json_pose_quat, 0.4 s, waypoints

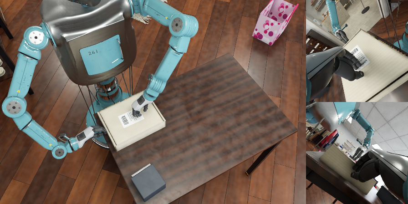R 379 -159 48, 0 73 -68, 0 68 73, 9, tips 15 35 124, 21 59 126, 4 59 126. L 386 64 85, 1 11 -99, 1 99 11, 16, tips 14 -31 125, 21 -63 126, 4 -62 126. Base. Camera 1041 -193 1334, -46 23 -86, 48 88 -2
{"right": {"position": [0.379, -0.159, 0.048], "rotation": [0.003, 0.000, 0.917, 0.399], "gripper": 0.009, "thumb": [0.015, 0.035, 0.124], "index": [0.021, 0.059, 0.126], "middle": [0.004, 0.059, 0.126]}, "left": {"position": [0.386, 0.064, 0.085], "rotation": [0.002, 0.006, 0.998, 0.056], "gripper": 0.016, "thumb": [0.014, -0.031, 0.125], "index": [0.021, -0.063, 0.126], "middle": [0.004, -0.062, 0.126]}, "base": [0.000, 0.000, 0.000]}

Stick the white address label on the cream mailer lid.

{"right": {"position": [0.378, -0.152, 0.047], "rotation": [0.002, 0.000, 0.917, 0.399], "gripper": 0.008, "index": [0.021, 0.058, 0.125], "middle": [0.004, 0.058, 0.125]}, "left": {"thumb": [0.014, -0.031, 0.124], "middle": [0.004, -0.063, 0.126]}}
